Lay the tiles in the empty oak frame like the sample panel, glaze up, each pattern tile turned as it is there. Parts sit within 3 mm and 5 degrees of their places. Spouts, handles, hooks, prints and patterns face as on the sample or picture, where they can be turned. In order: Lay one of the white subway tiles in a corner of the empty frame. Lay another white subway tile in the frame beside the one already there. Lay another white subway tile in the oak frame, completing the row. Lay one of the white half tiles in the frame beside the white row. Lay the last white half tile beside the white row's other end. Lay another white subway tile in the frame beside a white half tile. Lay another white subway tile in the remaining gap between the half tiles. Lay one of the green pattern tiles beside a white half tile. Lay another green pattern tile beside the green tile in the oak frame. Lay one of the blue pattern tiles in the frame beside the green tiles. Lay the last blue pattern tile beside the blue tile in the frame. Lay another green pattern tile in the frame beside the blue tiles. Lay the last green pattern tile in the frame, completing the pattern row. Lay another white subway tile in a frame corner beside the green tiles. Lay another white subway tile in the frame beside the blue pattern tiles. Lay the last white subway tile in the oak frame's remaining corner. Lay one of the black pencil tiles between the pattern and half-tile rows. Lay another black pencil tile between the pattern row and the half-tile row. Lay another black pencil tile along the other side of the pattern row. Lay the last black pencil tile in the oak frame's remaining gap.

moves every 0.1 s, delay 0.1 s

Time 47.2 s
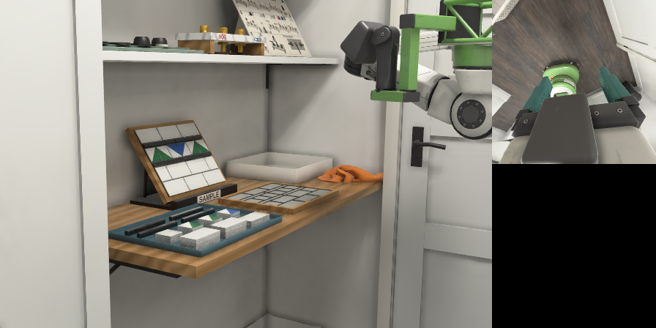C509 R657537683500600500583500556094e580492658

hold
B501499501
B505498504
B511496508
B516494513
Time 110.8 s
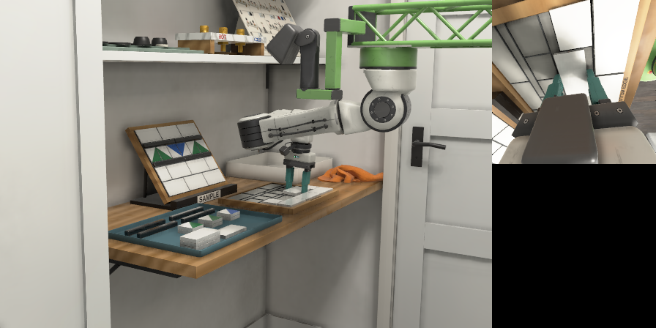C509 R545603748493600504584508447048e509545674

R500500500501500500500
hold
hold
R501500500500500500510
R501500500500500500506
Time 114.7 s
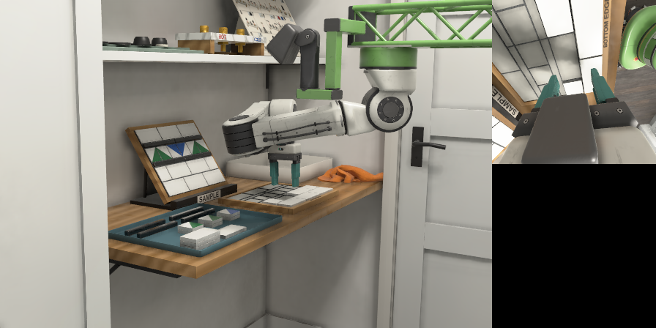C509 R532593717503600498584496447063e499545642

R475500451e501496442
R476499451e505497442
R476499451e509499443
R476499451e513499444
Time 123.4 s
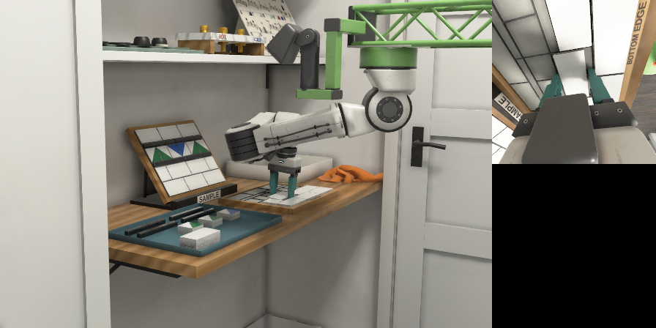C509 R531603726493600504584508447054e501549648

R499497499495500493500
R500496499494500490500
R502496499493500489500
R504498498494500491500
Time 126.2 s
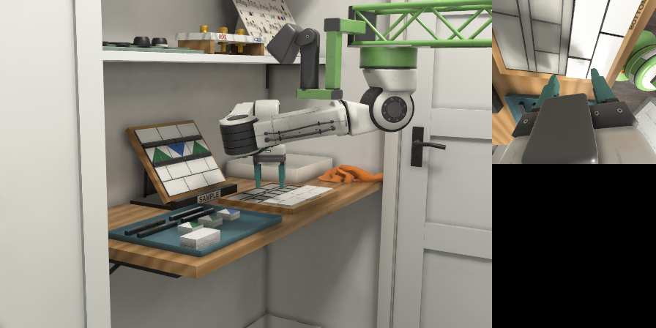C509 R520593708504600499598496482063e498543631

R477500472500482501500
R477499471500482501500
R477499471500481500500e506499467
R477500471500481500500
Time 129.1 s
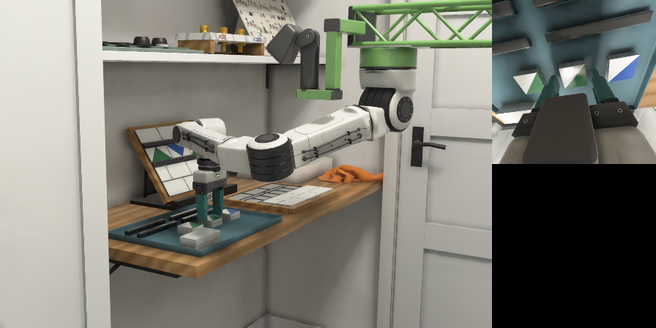C509 R477603656500600500553500585063e515550582

hold
hold
R500500500500500500460
R500500500500500500460
R500500500500500500460
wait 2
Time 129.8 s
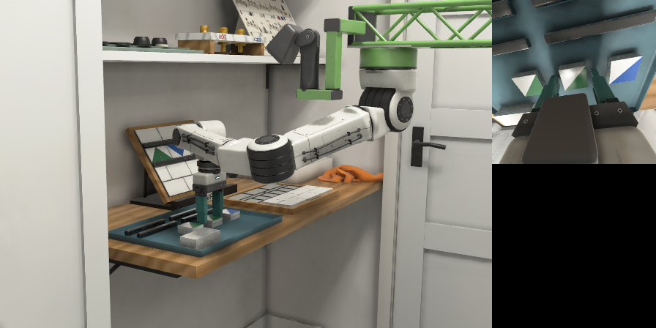C509 R477604656500600500553500585063e515550582

R501500500500500500460
R501500500500500500460
R500499500500500500490
R500498500500500500490
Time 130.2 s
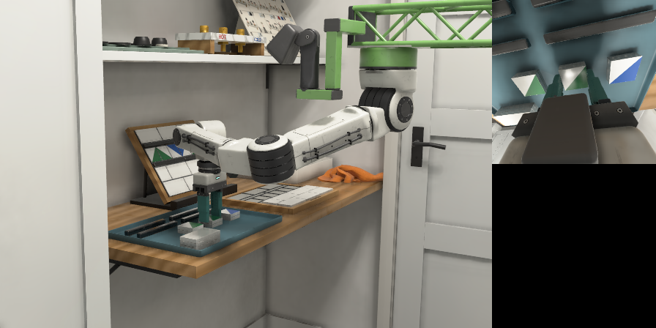C509 R477604656500600500553500585048e515551582

R500493500500500500490e498493500
R501486502500501500500
R507478512499506500500
R514474524499511500500
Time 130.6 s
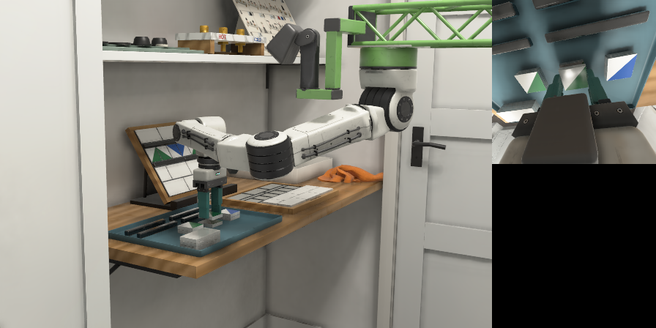C509 R478600656500600500554500584048e514548582

R522478537499516500500
R526487545499518500500e480489533
R528494550498519500500
R528498550499519500500
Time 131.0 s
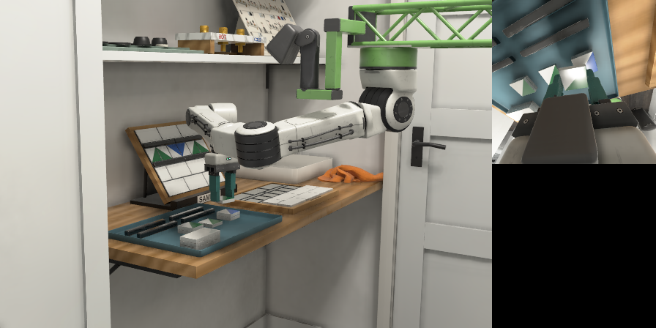C509 R487593672500600498572501570048e508544592

R529500550499519500500
R529500550499519500500e486497548
R529500550499519500500e488495550
R528499550499519501500e491496553
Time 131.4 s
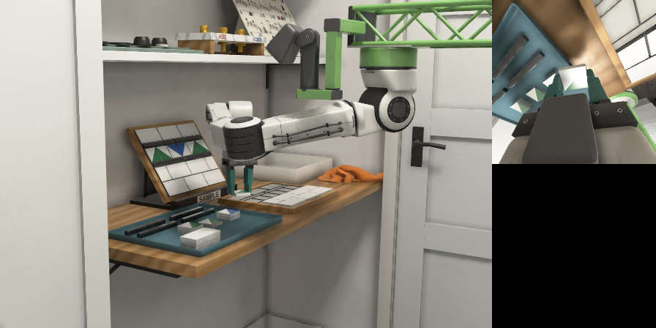C509 R499593693499600496588503547048e501542611

R528500550499519501500e494497554
R528499550499519501500e497495555
R528500550499519500500e501496556
R529499551500519501500e504495555
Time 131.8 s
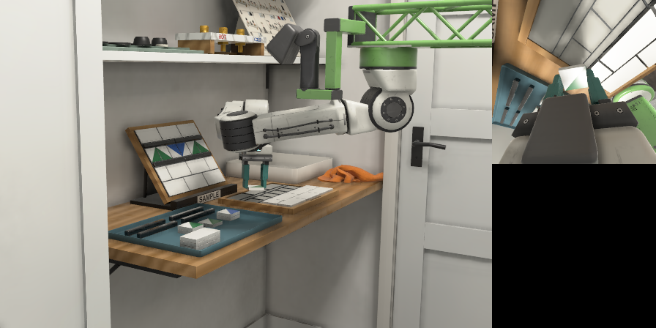C509 R510593714497600494598504521048e498540633

R529499551500519501500e508495556
R528499550499519501500e511494554
R528500550499519501500e515495554
R528500550500519501500e518494552
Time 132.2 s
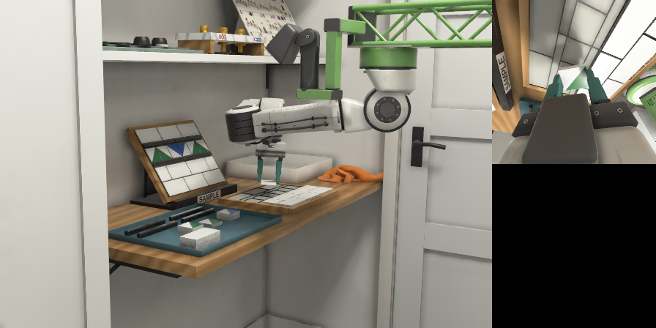C509 R522593735494600494600505494048e501538657

R528499550500519501500e521492551
R528499550500519501500
R528501550500519502500
R527503548500518502500
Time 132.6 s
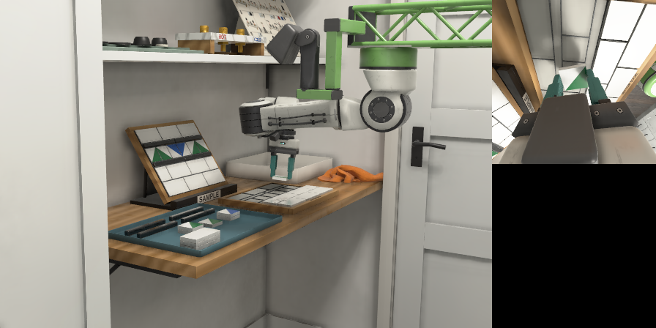C509 R534593756491600495594506467048e510536678

R523506540500516501500
R517509531501513501500
R509511518501507501500
R504511507500503500500e506502506
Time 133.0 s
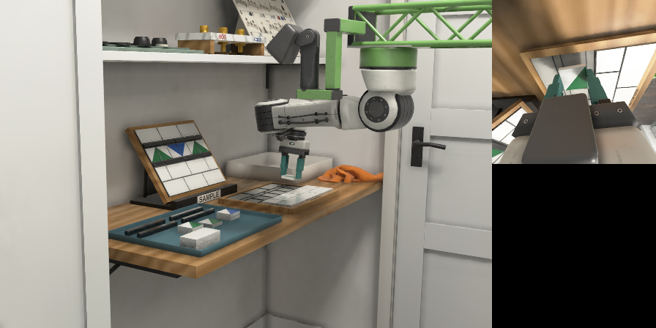C509 R543596771489599497585508448048e521536694

R500507501
hold
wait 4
R500499499
hold
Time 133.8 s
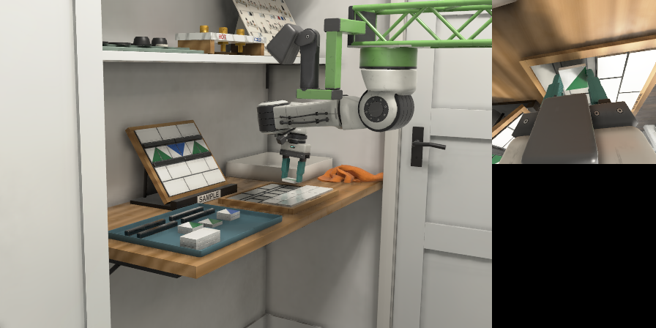C509 R543598772489599497584508447048e523536696

hold
hold
R500505500
R500509500
R501510500
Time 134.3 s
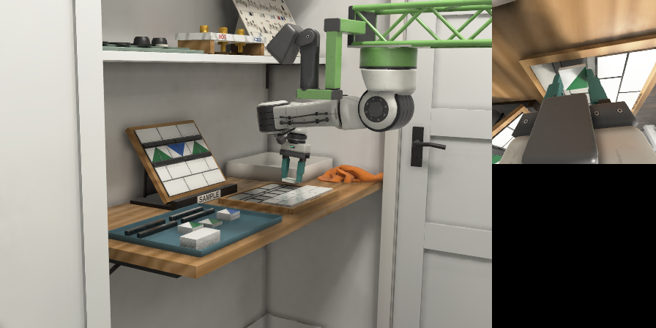C509 R543599772489599497584508447048e523537695

R501507501
R502504501
R503501501
R503501501501500497500
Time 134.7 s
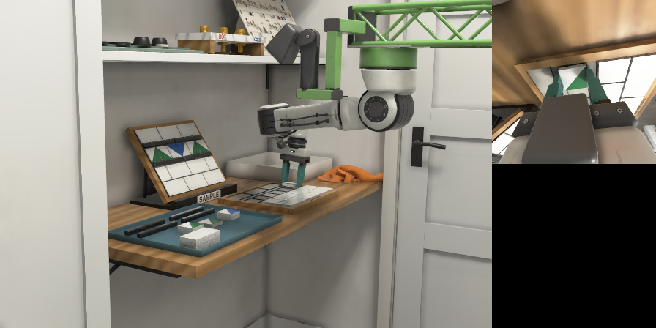C509 R543602772489599497584508447048e524539696

R501502501502500493500
R500503499502500492500
R499503499502500493500
hold
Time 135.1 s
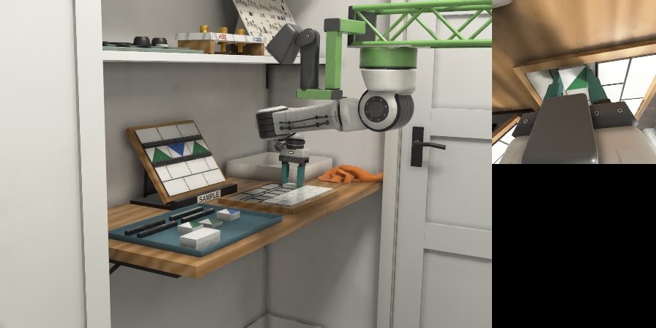C509 R543603772496600499585503447048e522541694

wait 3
R500500500500500500510
R500500500500500500507
hold
hold
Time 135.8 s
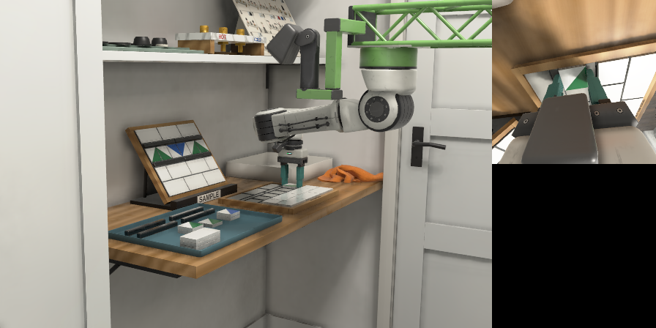C509 R543603772500600500585500447048e522542693

hold
hold
R500499500
R500493500
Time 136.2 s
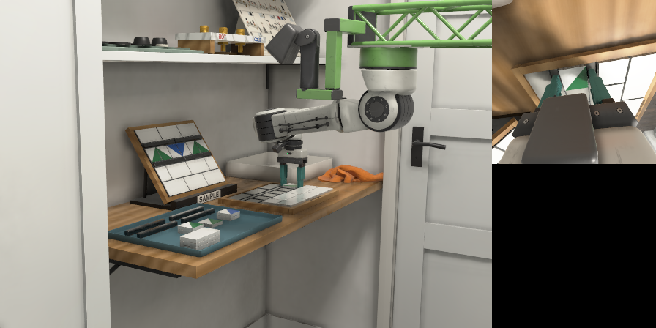C509 R543604772500600500585500447055e522542693

R499486497500500500508
R493478487
R486474475e479487477
R478479462e472490465
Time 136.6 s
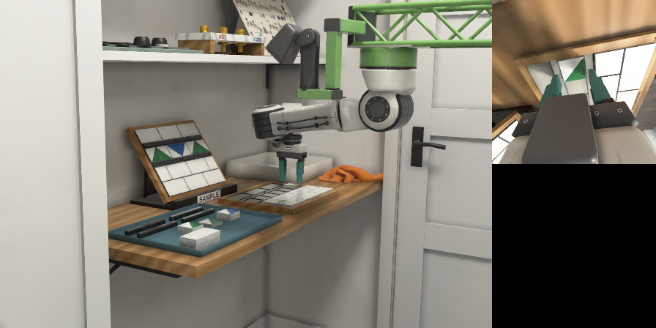C509 R540596767500600500585500447059e517539688

R474488454e470498455
R472496449e472502452
R472498449e475502449
R472499449e479502449
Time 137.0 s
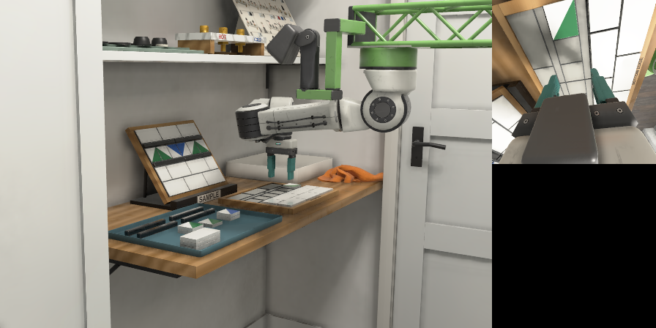C509 R529593747499600500585501447063e505538669

R471500449e482503447
R471500448e486503447
R471500448e489502446
R472500449e492500445
